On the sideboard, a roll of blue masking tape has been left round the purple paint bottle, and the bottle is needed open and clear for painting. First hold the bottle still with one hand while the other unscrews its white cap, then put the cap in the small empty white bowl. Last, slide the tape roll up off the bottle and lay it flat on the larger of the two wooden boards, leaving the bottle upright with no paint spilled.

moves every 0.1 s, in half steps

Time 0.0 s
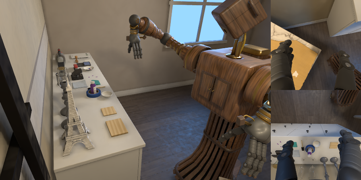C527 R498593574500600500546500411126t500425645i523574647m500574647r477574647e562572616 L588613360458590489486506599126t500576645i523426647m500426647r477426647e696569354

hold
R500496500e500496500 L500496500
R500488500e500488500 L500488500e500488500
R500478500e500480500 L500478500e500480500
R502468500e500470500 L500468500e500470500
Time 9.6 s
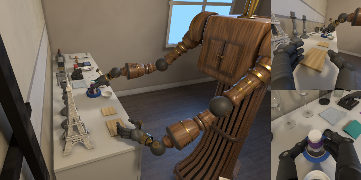C527 R423655560424560523527497596042t500469645i523528646m500528646r477528646e551608562 L490654446430500571571500570067t500543645i523458647m500458647r477458647e600606422

Rt500504500i500497500m500496500r500497500
Rt500504500
Rt500505500m500498500
Rt500515496i500494498m500492498r500494498
Rt500524491i500489497m500487496r500489497
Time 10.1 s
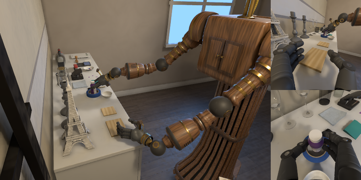C527 R423655560424560523527497596036t500473644i523524646m500527647r477524646e551608562 L490654445430500571571500570067t500543645i523458647m500458647r477458647e600606422

Rt500520492i500491497r500491497
Rt500518494i500491498m500485496r500490498
Rt500515496i500492499r500492499
Rt500513497i500493499m500486497
R500498500t500512497i500494499m500488497r500494499
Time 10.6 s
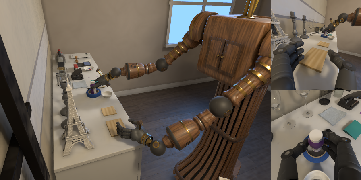C527 R423655560424560523527497596036t500473645i523522646m500527647r477523646e551608562 L490654445430500571571500570067t500543645i523458647m500458647r477458647e600606422

R500490500t500511497i500496499m500491498r500495499
R502480500t500509497i500498499m500493498r500497499
R502464498500498500500t500508498i500499500r500498500
R506452492500496500500t500507499m500494499
R514448478500492500500t500506498m500492498
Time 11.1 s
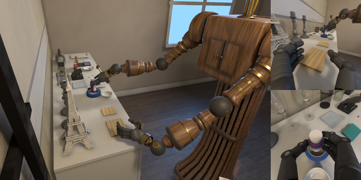C527 R423648559423561522525497597037t500473645i523523646m500527647r477523647e552607565 L489654446430500571571500570067t500543645i523458647m500458647r477458647e600606422

R524456460500486500500r500498499
R536472440500478500500t500506498m500492498
R544486426500474500500m500493498
R550496416500470500500m500492498
R552500412500468500500t500508498r500497499
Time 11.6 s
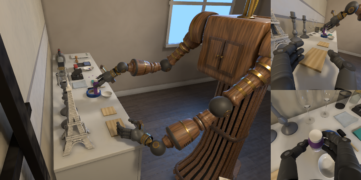C527 R433642541421561505504497600037t500473645i523523646m500527647r477523646e559611569 L490654446430500571571500570067t500543645i523458647m500458647r477458647e600606422

R552502410500468500500i500498499
R550502410500468500500t500509498i500497499m500491498
R552504412498468500500
R552504412498468500500
R552504412500468500500
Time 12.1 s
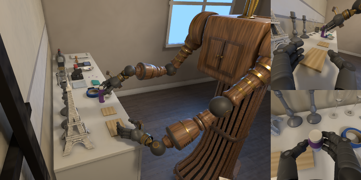C527 R449643513423561479471497596036t500473645i523523646m500527647r477523646e569617565 L490654446430500571571500570067t500543645i523458647m500458647r477458647e600606422

R550502410500468500500
R550504410500468500500
R550504412500468500500
R550504412498468500500
R550502412498468500500
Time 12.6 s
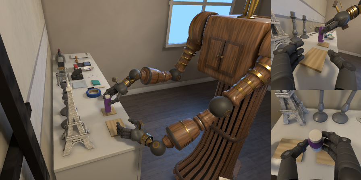C527 R463645488433560457444497583036t500473645i523523646m500527647r477523646e576623554 L490654446430500571571500570067t500543645i523458647m500458647r477458647e600606422

R550502412500468500500
R550502410500468500500
R550502412500468500500
R550504416500472500500
R550504424500478500500
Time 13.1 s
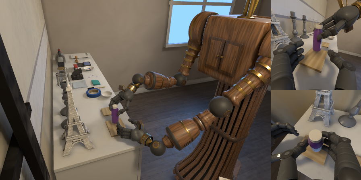C527 R477646463447561440423497564036t500473645i523523646m500527647r477523646e581626539 L490654445430500571571500570067t500543645i523458647m500458647r477458647e600606422

R550502432498484498500
R546498444498490498500
R542498454500494500500
R534498466
R524498478
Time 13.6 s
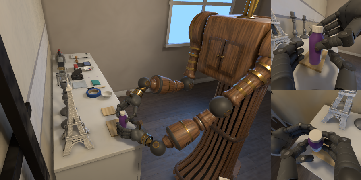C527 R488646450452561437419497559036t500473645i523523646m500527647r477523646e590627526 L490654445430500571571500570067t500543645i523458647m500458647r477458647e600606422

R514498488
R508500494t500508498i500498500r500498500
hold
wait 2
Rt500507498m500492498 Lt500495500i500505500m500505500r500505500
hold
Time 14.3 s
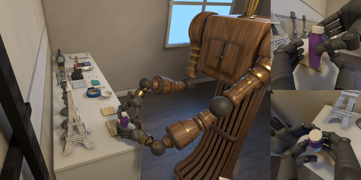C527 R489646448452561437419497559036t500473645i523523646m500527647r477523646e592627524 L490654445430500571571500570067t500543645i523458647m500458647r477458647e600606422

Li500505500m500505500r500505500
Ri500499499 Lt500495500i500505500m500505500r500505500
Lt500495500i500505500m500505500r500505500
Lt500495500i500505500m500505500r500505500
Lt500495500i500505500m500505500r500505500
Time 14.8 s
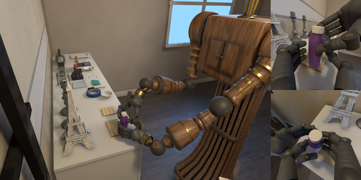C527 R489646448452561437419497559037t500473645i523523646m500527647r477523646e592627524 L490654445430500571571500570052t500536645i523466647m500466647r477466647e600606422

Rt500509498i500498500m500491498r500497499 Lt500494500i500505500m500505500r500505500
Lt500494500i500505500m500505500r500505500
Lt500494500i500505500m500505500r500505500
Lt500494500i500505500m500505500r500505500
Rt500508498 Lt500494500i500505500m500505500r500505500
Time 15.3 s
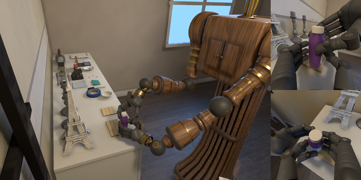C527 R489646448452561437419497559036t500473645i523523646m500527647r477523646e592627524 L490654445430500571571500570038t500529646i523473647m500473647r477473647e600606422

Lt500498500i500501500m500501500r500501500
Lt500488496i500506498m500506498r500506498
Rr500498500 Lt500477492i500511497m500511497r500511497
Rm500492498 Lt500470487i500516495m500516495r500516495
Rt500507498
Li500517495m500517495r500517495
Rt500504499i500499500m500496499r500499500
Rt500501500i500501500m500500501r500501500
Rt500499500i500502500m500502500r500502500
Rt500497500i500503500m500503500r500503500
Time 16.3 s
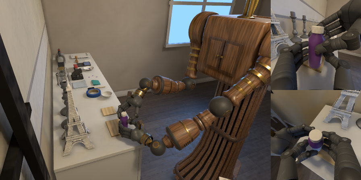C527 R489646448452561437419497559039t500471645i523524646m500528647r477524646e592627524 L490654446430500571571500570035t500526645i523474647m500474647r477474647e600606422

Rt500496500i500504500m500504499r500504500
Rt500496500i500504500r500504500
Rt500498500i500504500m500502500r500505500
Ri500503500
R500496500502500498500t500496500i500506500m500503500r500506500
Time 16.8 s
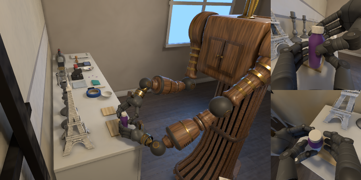C527 R489646448452561437419497559046t500468645i523529646m500532647r477530647e592627524 L490654445430500571571500570035t500526645i523474647m500474647r477474647e600606422

R500492500504502494500m500502500
R500484498508502488500
R500474498512502480500
R498466498518502472500
R498462498522504468500
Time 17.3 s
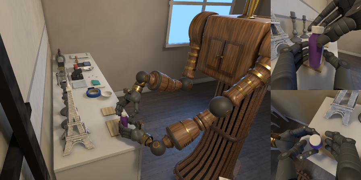C527 R489640448463575445421505560051t500465645i523534646m500534647r477534646e585625518 L490654445430500571571500570035t500526645i523474647m500474647r477474647e600606422

R498462498524510466500
R498468498522518462500
R498478496520530460500
R498486496518540460500
R498492496518548462500
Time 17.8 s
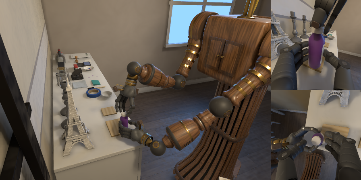C527 R489635448483593468445518581051t500465645i523534646m500534647r477534646e569615505 L490654445430500571571500570035t500526645i523474647m500474647r477474647e600606422

R498496496518554466500
R496498496518562470500t500502500i500499500m500499500r500499500
R496498496518568474500t500510498i500495499m500495499r500495499
R496500498516574478500t500505500i500495500m500495500r500495500
R494502500514582482500t500505500m500495500
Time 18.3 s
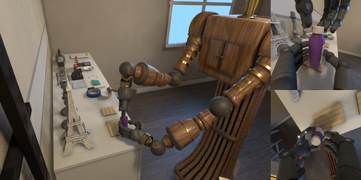C527 R488635448496599490509510599042t500470644i523530646m500530646r477530646e560605496 L490654445430500571571500570035t500526645i523474647m500474647r477474647e600606422

R494504502512582486500t500499501i500500501m500500501r500500501
R494504504510576490500t500508499i500497500m500496500r500496500
R496504502508560494500t500501500i500498500m500498500r500497500
R498500502506540498500t500507499i500496500m500495499r500496500
R500500502504522500500t500498501i500499500m500499500r500499500
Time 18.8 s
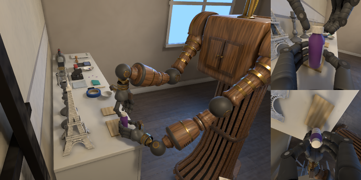C527 R486636448500600500561500579034t500474644i523527646m500526646r477527647e556601493 L490654445430500571571500570035t500526645i523474647m500474647r477474647e600606422

hold
Rm500501500
Rt500498500m500501500
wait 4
L502496500
hold
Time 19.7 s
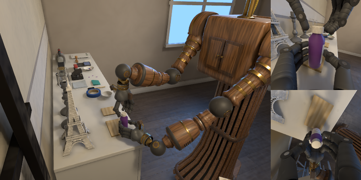C527 R486636448500600500562500578038t500471645i523527646m500527647r477527647e556601493 L490654445430500571571500570035t500526645i523474647m500474647r477474647e600607423

hold
hold
R498502498t500502500i500499500m500499500r500499500
R498506498t500507498i500497499m500497499r500497499
R498504500t500502500i500499500m500499500r500499500
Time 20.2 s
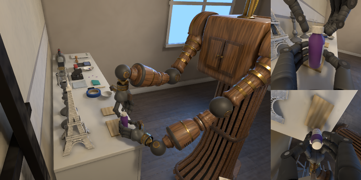C527 R486637448500600500562500578034t500474644i523526646m500525646r477525646e556600493 L490654445430500571571500570035t500526645i523474647m500474647r477474647e600607423

Rt500511497i500494499m500494499r500494499
Rt500500501i500498501m500498501r500498501
Rt500505499i500498500m500497500r500497500
Rt500497502i500500501m500501501r500501501
Rt500502501i500497500m500496500r500496500
Rt500503501i500496500m500495500r500495500
Ri500495500
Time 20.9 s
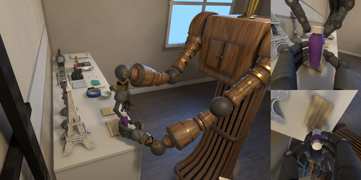C527 R486637448500600500562500578026t500478645i523522646m500522647r477522647e556600493 L490653445430500571571500570035t500526645i523474647m500474647r477474647e600607423

Rt500505500i500496500m500499500r500495500
Rt500505500i500496500r500495500
Rt500505500i500495500r500498500
Rt500499500r500500499
Ri500496500r500500499
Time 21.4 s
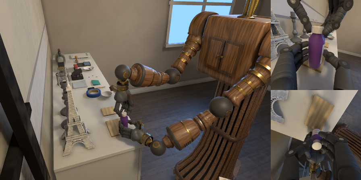C527 R486637448500600500562500578021t500482645i523515646m500521647r477518647e556600493 L490654445430500571571500570035t500526645i523474647m500474647r477474647e600607423

Ri500495500
hold
Ri500495500
Ri500495500
Ri500495500
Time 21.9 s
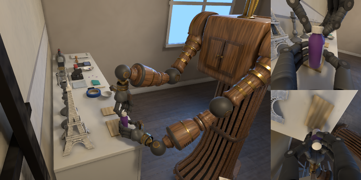C527 R486637448500600500562500578022t500481645i523509647m500521647r477518647e556600493 L490653445430500571571500570035t500526645i523474647m500474647r477474647e600607423

Ri500495500
Rt500506498i500498499m500496499r500497499
Rt500517493i500494496m500490497r500492497
Rt500526488i500490494m500485495r500486495
Rt500525487i500490494m500484494r500485494
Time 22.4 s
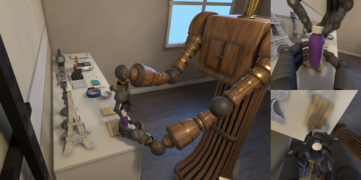C527 R486637448500600500562500578016t500485644i523501643m500519647r477518646e556600493 L490653445430500571571500570035t500526645i523474646m500474647r477474647e600607423

Ri500492497m500484494r500484494 L500500500
Rm500483494r500483494
Rt500522489i500498500r500482494
Rt500521489
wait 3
R502496500
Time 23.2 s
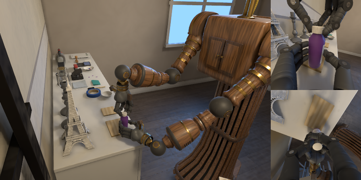C527 R486637448500600500562500578014t500487643i523494640m500519646r477518647e556600493 L490653445430500571571500570035t500526645i523474646m500474647r477474647e600607423

hold
R502496500
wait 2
Rt500511495m500491497r500490497
Rt500499500m500499500r500499500
Rt500499500i500502500m500501500r500501500
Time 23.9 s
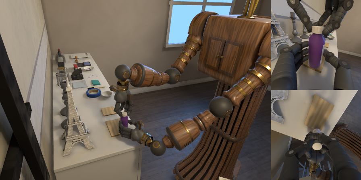C527 R486637448500600500562500578018t500484644i523494640m500520647r477518647e556600493 L490654445430500571571500570035t500526645i523474646m500474647r477474647e600607423

Rt500498500i500503501m500503500r500503500 Lt500473489
Rt500498500i500505501m500504500r500504500
Rt500493500i500515503m500508500r500508500
Rt500490500i500518503m500506499
Ri500519504m500502500r500502500
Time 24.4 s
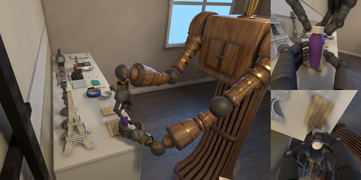C527 R486636448500600500562500578032t500477644i523508643m500527646r477526647e556600493 L490654445430500571571500570035t500526645i523474646m500474647r477474647e600607423

Rt500495501i500517504m500498500
Ri500512502m500497500
Rt500500501
Ri500504500
Ri500502501
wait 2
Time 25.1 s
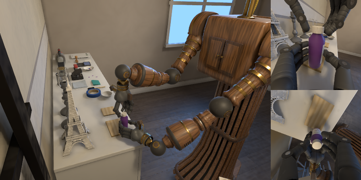C527 R486636448500600500562500578032t500474645i523524647m500524646r477524647e556600493 L490654445430500571571500570035t500526645i523474646m500474647r477474647e600607423

Rt500501500m500499500r500499500
hold
R502498502t500506500i500494500m500495500r500494500
hold
Ri500494500m500495500r500494500
Rt500506500i500494500m500495500r500494500
Rt500505500i500494500m500498500r500494500
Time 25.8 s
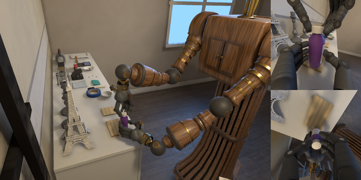C527 R486636448500600500562500578021t500480645i523517647m500519647r477517647e556601493 L490654445430500571571500570035t500526645i523474646m500474647r477474647e600607423

Rt500503500i500494500m500501500r500494500
Rt500500499i500494499r500499499
Ri500494500
Ri500494500
Ri500495500m500499500
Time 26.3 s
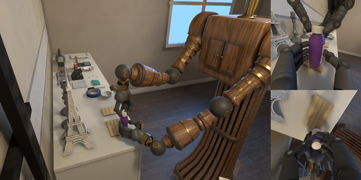C527 R486636448500600500562500578023t500480645i523508647m500521647r477517647e556601493 L490654445430500571571500570035t500526645i523474646m500474647r477474647e600607422

Ri500499500
Rt500511496i500496497m500494498r500494498
Rt500521491i500491495m500489496r500488496
Rt500527486i500487493m500485494r500484494
Rt500519491i500493497m500488496r500487495
